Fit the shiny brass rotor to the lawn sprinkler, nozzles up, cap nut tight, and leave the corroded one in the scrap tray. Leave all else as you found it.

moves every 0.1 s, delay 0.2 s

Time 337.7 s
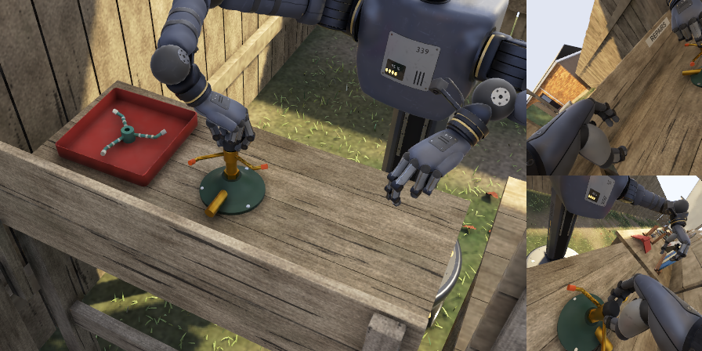C545 R485707482499600500596501471022t515528624i524566625m505565624r490540559l479540554e469659565 L567694433474594478578534552044t515482624i524424625m506424626r490460566l478461560e679663446

R500500499499552500500t505534485i497481493m499484493r499501499l500501498
R500499499499548500500i497480493e508479528
R500499499499542500500t506536484m499483493r500501499l500501499
R500499498500539500500i497479493r500502499
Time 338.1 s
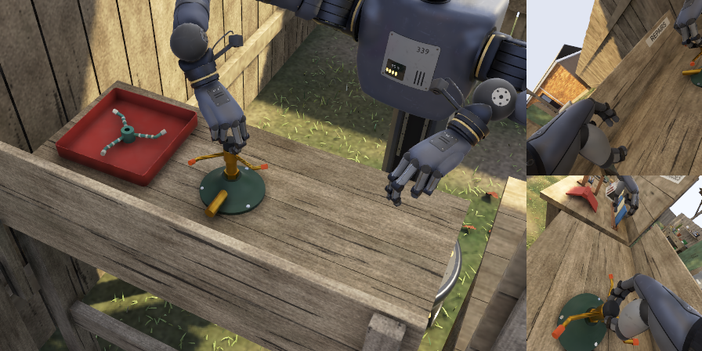C545 R485707482500600500548500412022t514528624i524565625m506566625r490541557l478541552e470652581 L567694433474594477578534552044t515482624i524424625m506424626r490460566l478461560e679663447

R500499498500538499500e518465500
R500499499500536500500e518468495
R500500499500536500500e511481491
R500500499500538500500e503494487
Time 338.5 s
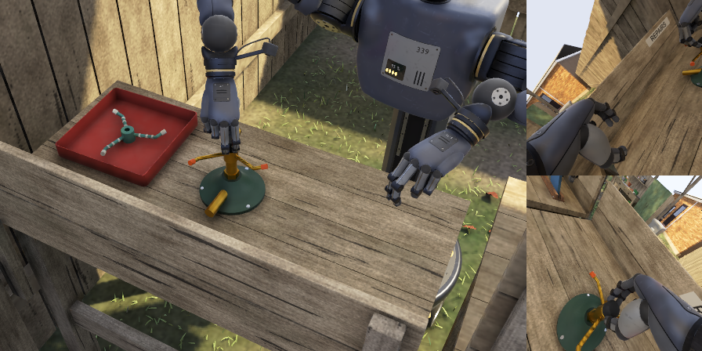C545 R486707482500600500492500400022t514528624i525565626m505565625r490543556l478542551e477639583 L567694433474594477578534552044t515482624i524424625m506424626r490460566l478461560e679663446

R500500499500540500500e499501480
R500500499500545500500e497506471
R500500499500550500500e497510461
R499500499500553500500
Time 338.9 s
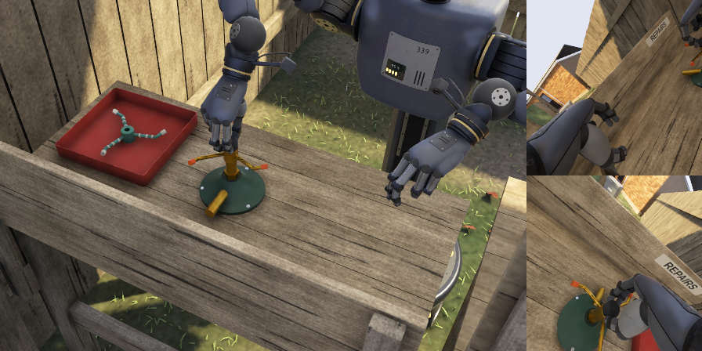C545 R486707482500600500439500421022t514528624i525565626m505565625r490543556l478542551e477639575 L567694433474594477578534552044t515482624i524424625m506424626r490460566l478461560e679663446

R499500499500554500500
R500500499501555500500
R500500499501555500500
R500500499501554499500e522497457
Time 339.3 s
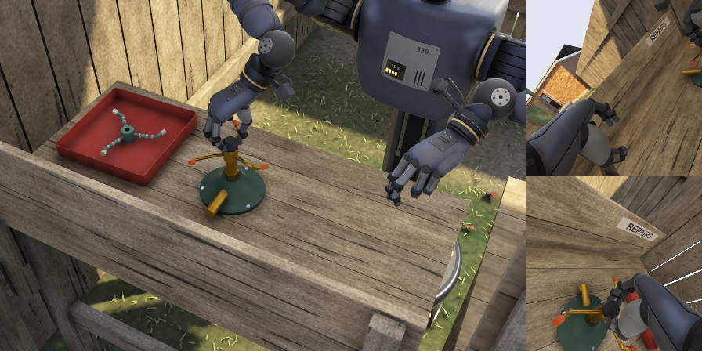C545 R486707482500600499401500487022t514528624i525564626m505565625r490543556l478542551e482637555 L567694433474594477578534552044t515482624i524424625m506424626r490460566l478461560e679663446

R500500500500554499500t508537483i496480492
R500500500500555500500e516506467
R500500500501555499500
R500500500501542499500
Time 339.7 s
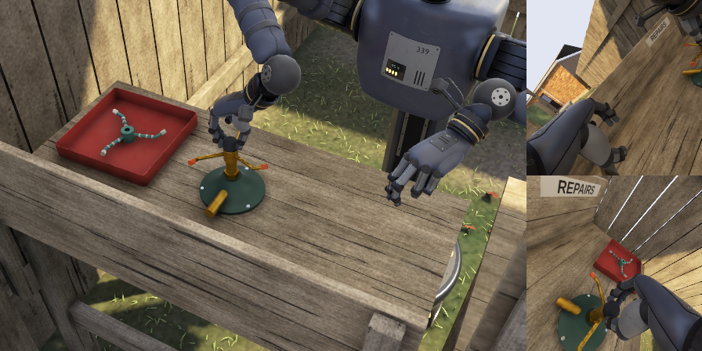C545 R485707481499600499422500563022t514528624i525564625m505565625r490543556l478542551e490638539 L567694433474594477578534552044t515482624i524424625m506424626r490460566l478461560e679663446

R500500500500521499500
R500500500500506499500
hold
hold
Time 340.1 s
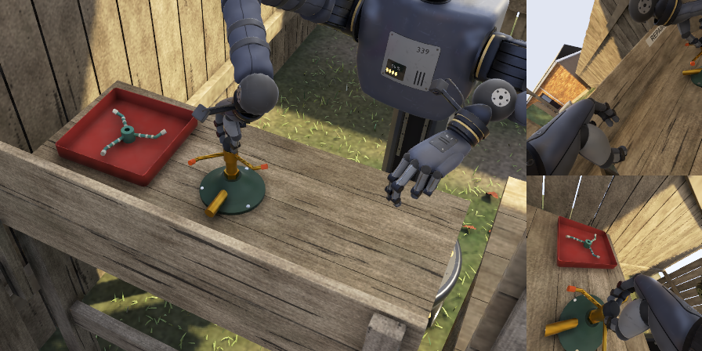C545 R485707481499600500461500592022t514528624i524565626m505565625r490543556l478542551e491641534 L567694433474594477578534552044t515482624i524424625m506424626r490460566l478461560e679663446

Rt504520494i498489497m501491497
R500500500500499499500t499500500i500499500m500499500
Rt500499500i500501500m500501500
R500500499500497500500t500498500i500502500m499502500
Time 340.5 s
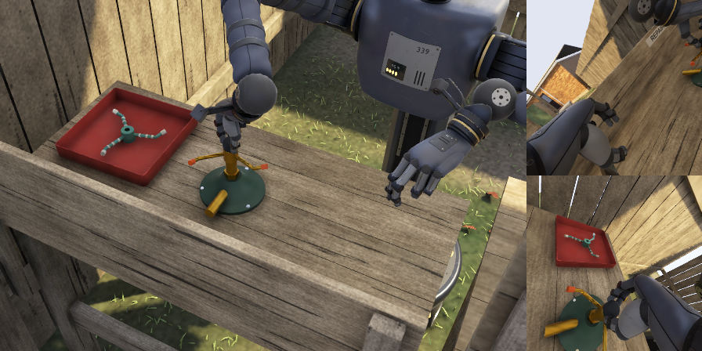C545 R485707481500600500460500592023t514527624i524565626m505566625r490543556l478542551e491641534 L567694433474594477578534552044t515482624i524424625m506424626r490460566l478461560e679663446

R501500499500490500500t500498500i500503500m500503500
R501500500500481500500t501495500i500506500m500506500r500499502l500499501e501493507
R500500500500468500500t501496500i499505499m501506499r500497503l501497503
R500500501500456500500t501498500i499502499m501503499r500499505l500499504
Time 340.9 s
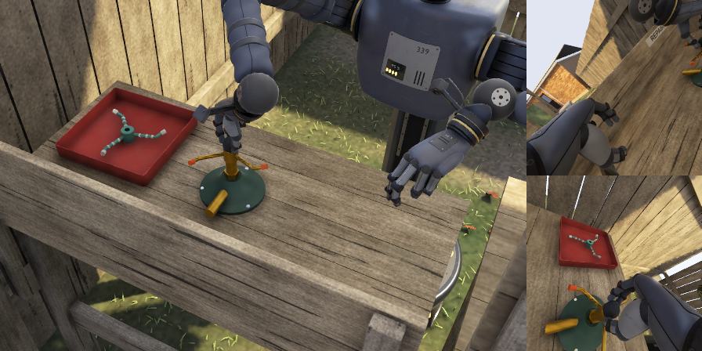C545 R486707481500600500450500587030t513524624i525569626m505569626r490543556l478542551e491640536 L567694432474594478578534552044t515482624i524424625m506424626r490460566l478461560e679663446

R500499501500450500500t501500500m501499500r500499503l500499503e489489529
R500499501500449500500t501501500r500500502
R500500500500449500500r500500502l500500503
R500500500500449500500r500500502e481503541
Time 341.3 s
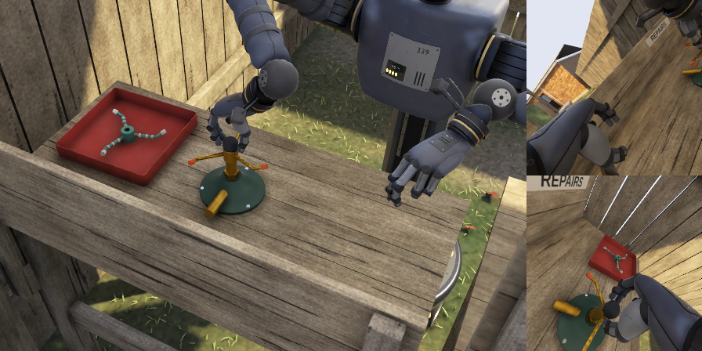C545 R485707481500600500407500538036t515521624i524572625m506572625r490541561l478540555e487636547 L567694433474594478578534552044t515482624i524424625m506424626r490460566l478461560e679663446

R500500500500449500500r500500502l501501503
R500500501500450500500r500500502l501500502
R499500501500450500500r500500502e479521546
R499500501500450500500r500500502
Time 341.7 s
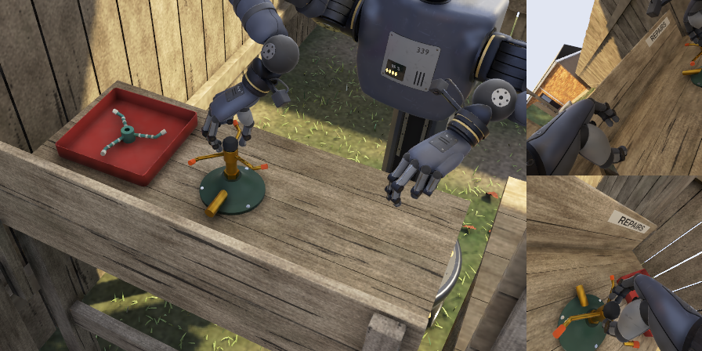C545 R486707481500600500407500462035t515522624i524572625m506572625r490541563l478540558e477640566 L567694433474594478578534552044t515482624i524424625m506424626r490460566l478461560e679663447

R500500501500452500500l500499501
R499500500500454500500r500499501e489524528
R499501500500456499500
R499500499500458499500e489530510
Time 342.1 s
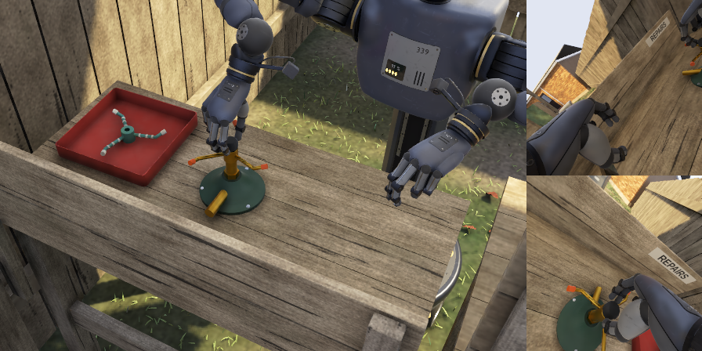C545 R486707482499600500457500410035t515522624i524572625m506572625r490541565l478539560e471650581 L567694433474594478578534552044t515482624i524424625m506424626r490460566l478461560e679663447

R499500499500458500500e487539500
R499501500500456500500e489538492
R499502501501455500500
R500501500501453500500
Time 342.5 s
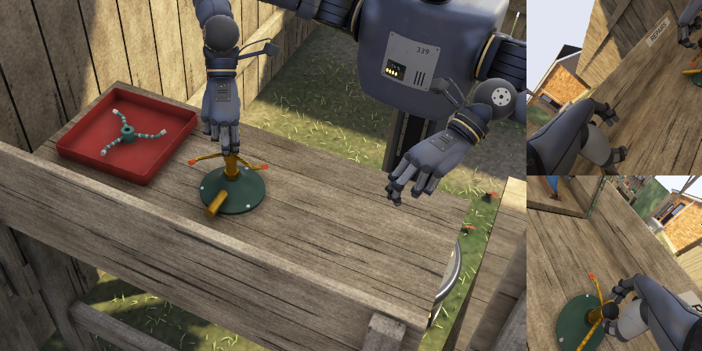C545 R486707481499600500520500402035t515522624i524572625m506572625r490540566l478539560e466665582 L567694433474594477578534552044t515482624i524424625m506424626r490460566l478461560e679663447

R501500500500450500500
R500500500500448500500
R500500500500448500500e506502455
R500501499500449500500
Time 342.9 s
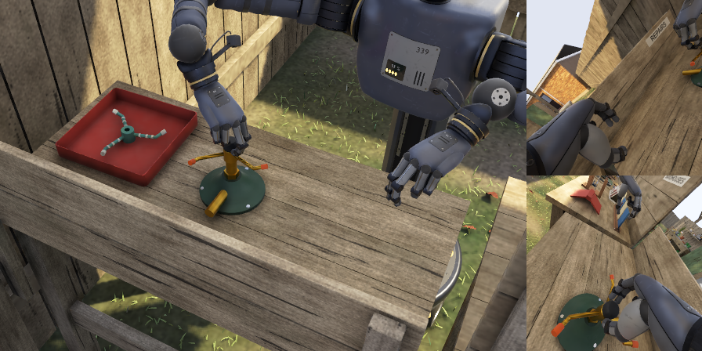C545 R486707482499600500580501440035t515522624i524572625m506572625r490540566l478539560e466670569 L567694433474594477578534552044t515482624i524424625m506424626r490460566l478461560e679663447

R500500499500449500500
R501500500501448501500e517497452
R501500500501450501500e519492457
R501500500501456501500e520478467
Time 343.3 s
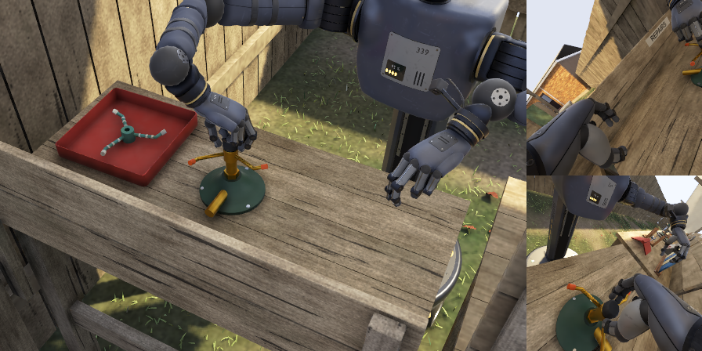C545 R486707481501600499599499512035t515522624i524572625m506572625r490540566l478539560e471670548 L567694433474594477578534552044t515482624i524424625m506424626r490460566l478461560e679664447

R500500500500463502500e522461476
R499499501500468502500e525456481
R499499501500480501500
R499499500e507490496
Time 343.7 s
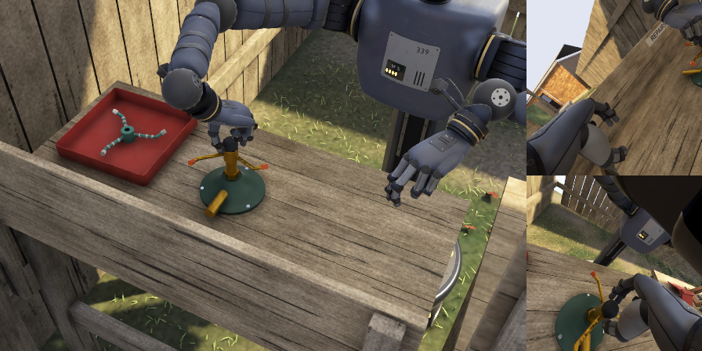C545 R486707481500600500573500568035t515522624i524572625m506572625r490540566l478539560e480657537 L567694432474594477578534552044t515482624i524424625m506424626r490460566l478461560e679663446

R498501500500499500500
hold
Rt500503500i500498500m500497500
Rt500504500i500496500m500495500
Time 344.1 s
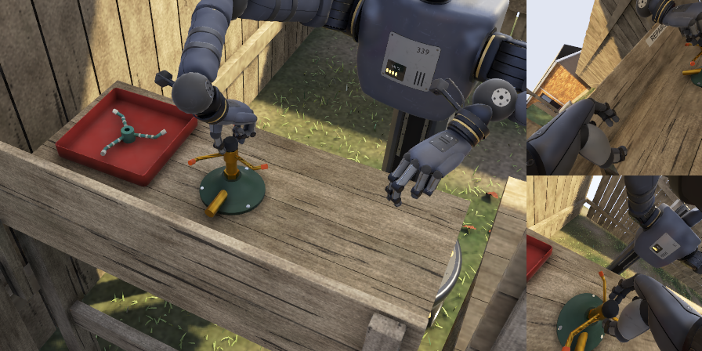C545 R485707481500600500564500577035t515522624i524572625m506572625r490540566l478539560e482654536 L567694433474594477578534552044t515482624i524424625m506424626r490460566l478461560e679663446

Rt500504500m500495500
R500500501500501500500t500504500i500496500m500495500
R500500501500502500500t500504500i500501500m501500500
R500500500500505500500t501512497i499496499m500495498r500500499l501500499
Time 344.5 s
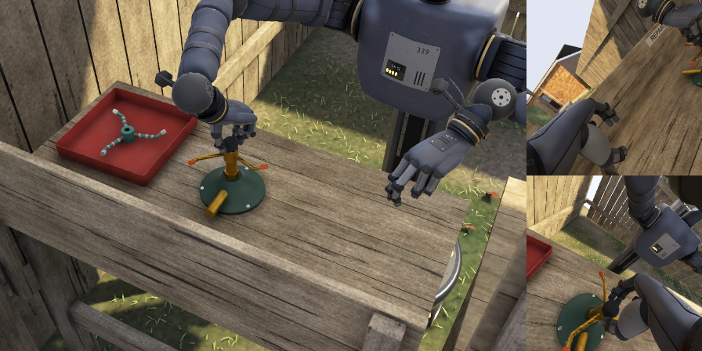C545 R486707481500600500565500576028t515525624i524569625m506567625r490540566l478539560e482654536 L567694433474594478578534552044t515482624i524424625m506424626r490460566l478461560e679663447

R500500500500511500500t502526491i498488497m499488495r500500497l501500497
R500500500500527500500t504537483i498481494m499482491
R500500501500543500500t505535484m499482492r500500497l501500497
R500500501499550500500t505536484i498481494m499481492r500500497l501501497e478507539
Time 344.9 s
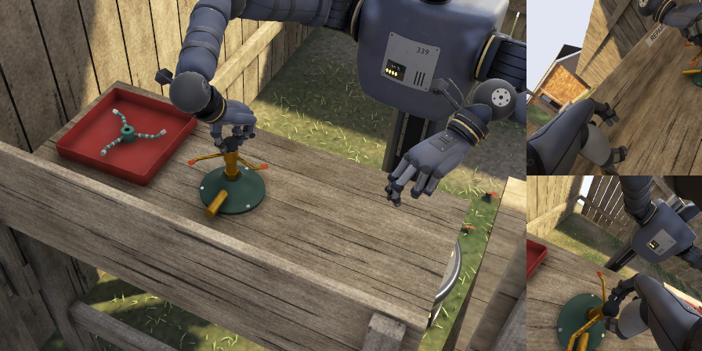C545 R486707481500600500575500567024t515528624i523568625m506566625r490540564l479539558e480655539 L567694432474594478578534552044t515482624i524424625m506424626r490460566l478461560e679663447

R500500501499552500500e476512546
R501499501499553500500m500482492r500500497l500500498
R500499500499553500500l500500498
R500499500499553500500r500501497l500500498
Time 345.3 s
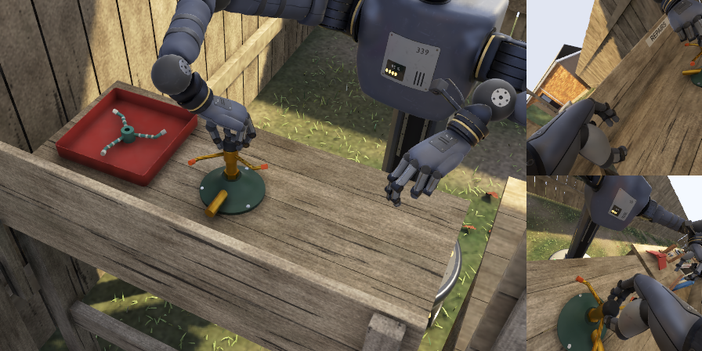C545 R485707481499600500600501498022t515528624i525566625m505565625r490540560l479540555e471658557 L567694433474594478578534552044t515482624i524424625m506424626r490460566l478461560e679663447

R501499500499552500500
R501499500499550499500l500501499e501488540
R501499500499549499500
R501499500499545500500r499501499l500501499
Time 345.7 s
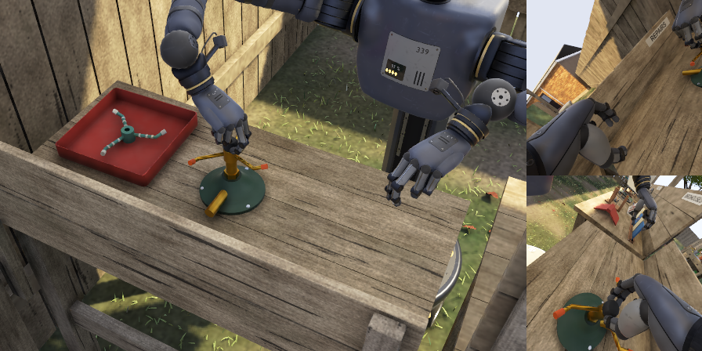C545 R485707481499600500569501428022t515528624i525566625m505565625r491541557l479540553e469656577 L567694433474594478578534552044t515482624i524424625m506424626r490460566l478461560e679663446

R501499499500541500500e513471513
R501499499500539500500
R501499499500538500500r500502499l500501499e517468497
R501499499500536500500e511480493
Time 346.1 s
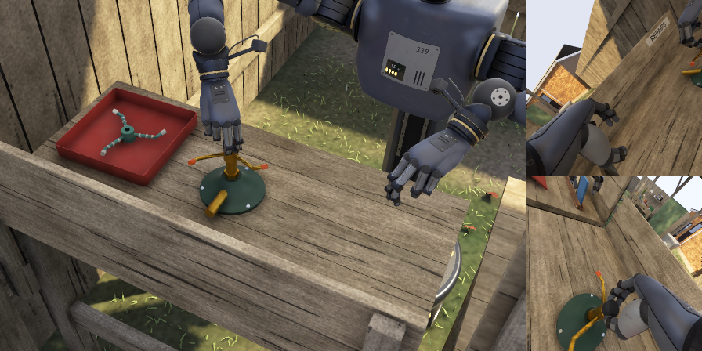C545 R485707482500600500511500401022t515528624i525566625m505565625r490541556l478541552e474644583 L567694433474594477578534552044t515482624i524424625m506424626r490460566l478461560e679663446

R501499499500536501500e504492488
R501499498500541501500e499501480
R501499498500546501500e497506471
R500499498500549500500e502502461
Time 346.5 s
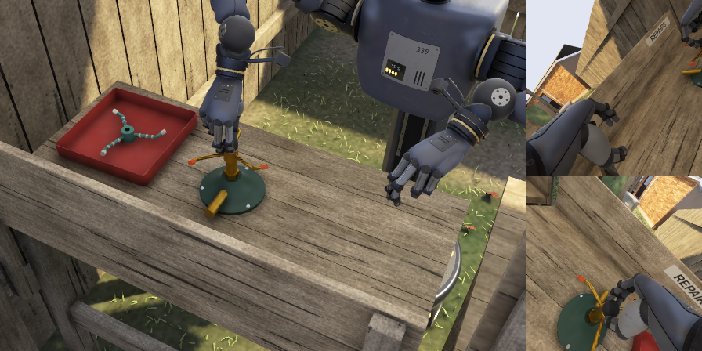C545 R485708482500600500457500410022t514528624i525566625m505565625r490543556l478542551e476640579 L567694433474594477578534552044t515482624i524424625m506424626r490460566l478461560e679663446

R500499498501552500500
R500499499501554501500t511537484i496483494
R500499499501552501500
R500499499501536501500t517536484m500481491e516492467
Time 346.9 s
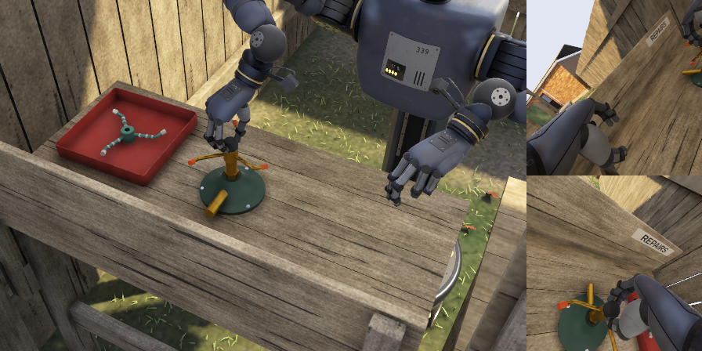C545 R486708482501600500407501462021t507529623i525564625m505566625r490543556l478542551e480638561 L567694433474594477578534552044t515482624i524424625m506424626r490460566l478461560e679663447

hold
R500498501501504500500t523535484m500480491
hold
Rt524536483m498480491
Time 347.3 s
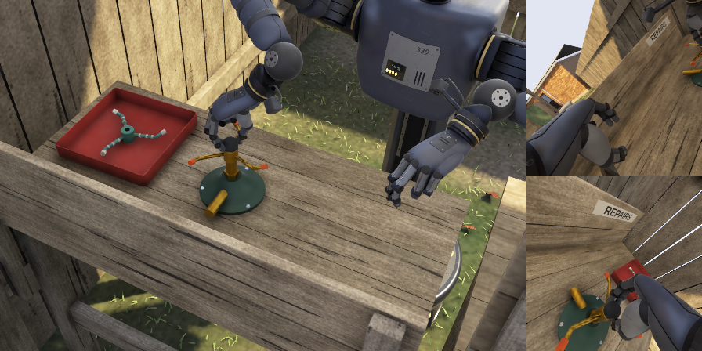C545 R486708481499600499400499501019t503530622i524563624m507566625r490543556l478542551e484636553 L567694432474594477578534552044t515482624i524424625m506424626r490460566l478461560e679663446

Rt525537483i496484494
R500499500500502500500t515523493i497490497m498487495
R500499500t503504499i500498499m501498499
Rt500499500i500501500m501501500
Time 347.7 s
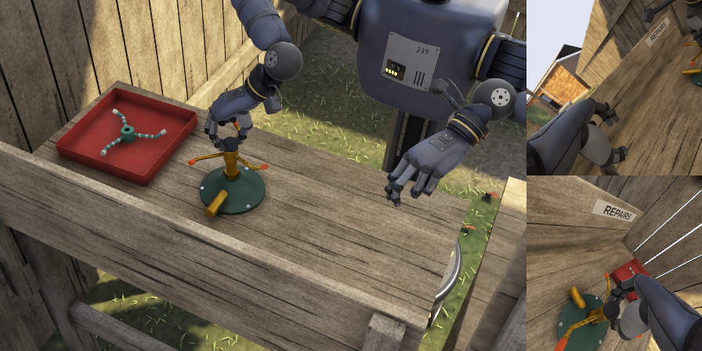C545 R485708481499600500400499502020t504530623i524564625m507565625r490543556l478542551e484636553 L567694433474594478578534552044t515482624i524424625m506424626r490460566l478461560e679663446

Rt501498500i500503500m501502500
R501495500t502497500i500504500m501503500
R500484501500500499500t504493500i500506500m501506499r500499501l500499501
R497473505499499501500t508484501i500515501m500513500r500499502
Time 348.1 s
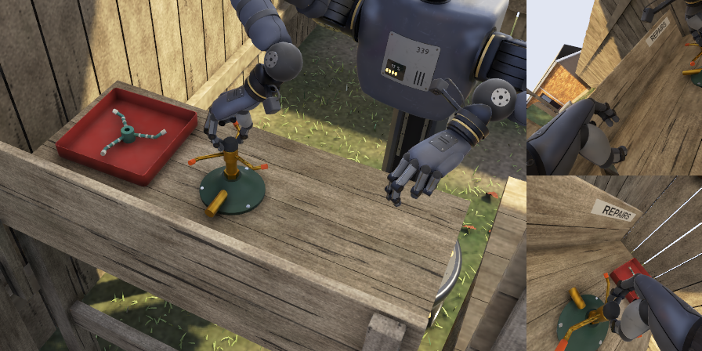C545 R485707481499600500400499503025t502527622i525567625m508568625r490543556l478542551e484636553 L567694433474594478578534552044t515482624i524424625m506424626r490460566l478461560e679663446

R489467516497498504500t508487501i499511500m499510500r500498506l501498505
R481468527495498506500t507493501i499506500m498506500r500499504l501499504e496492541
R473474537493499508500t504499501i499501500l501498504e492498552
R470479541493499509500r500498503l501499503e486510556
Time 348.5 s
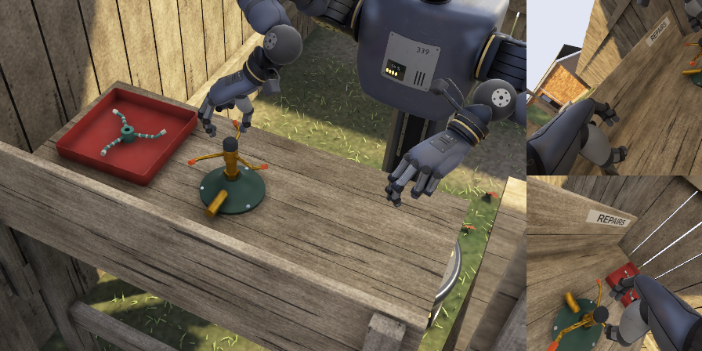C545 R482695485496600496400496501052t511513623i524579625m508580625r490541560l478540554e483632565 L567694432474594478578534552044t515482624i524424625m506424626r490460566l478461560e679663446

R471483540493498509500t502501500r500498504e483523554
R474486534493498509500l500500502e485528548
R480489526495499507500t501500500r500500502e489526535
R487492517497500505500r500501501l500500501e492520522
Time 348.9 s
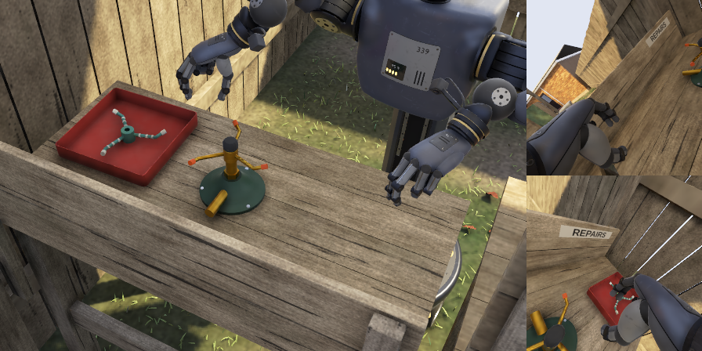C545 R469687502483597485401483500052t514513624i524580625m507581625r490539564l479539558e476640588 L567694433474594478578534552044t515482624i524424625m506424626r490460566l478461560e679663446

R495496508r500501501e496511509
hold
hold
R500500499
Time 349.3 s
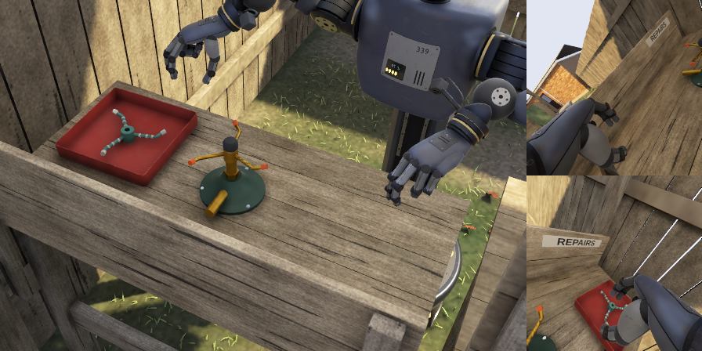C545 R464684508478596481403477500052t515513624i524580625m507581625r490540565l479539559e474646594 L567694433474594478578534552044t515482624i524424625m506424626r490460566l478461560e679663446

hold
hold
R499500501
hold
hold
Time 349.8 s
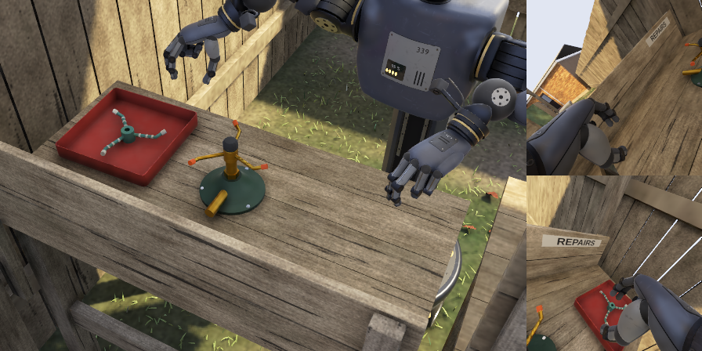C545 R464684508478596481403477500052t515513624i524580625m507581625r490540566l479539559e474646594 L567694433474594477578534552044t515482624i524424625m506424626r490460566l478461560e679663447

hold
hold
hold
hold
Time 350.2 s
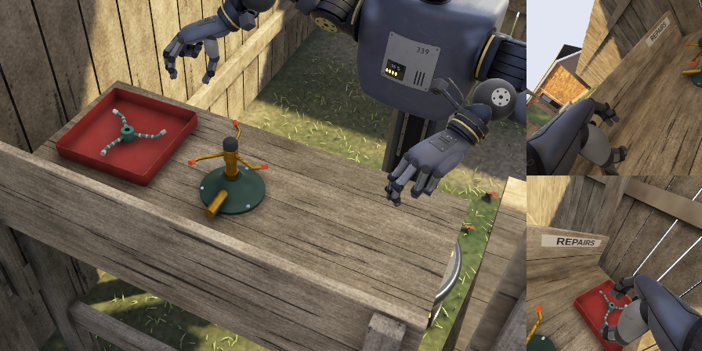C545 R464684508478596481403477500052t515513624i524580625m507581625r490540566l479539559e474646594 L567694433474594477578534552044t515482624i524424625m506424626r490460566l478461560e679663447

hold
hold
hold
hold
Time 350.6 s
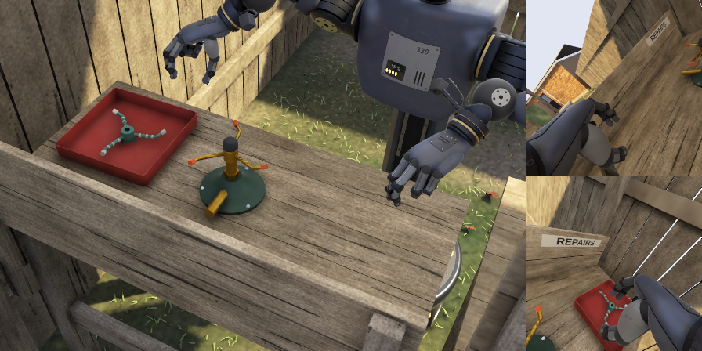C545 R464684508478596481403477500052t515513624i524580625m507581625r490540566l479539559e474646594 L567694433474594477578534552044t515482624i524424625m506424626r490460566l478461560e679663447

done
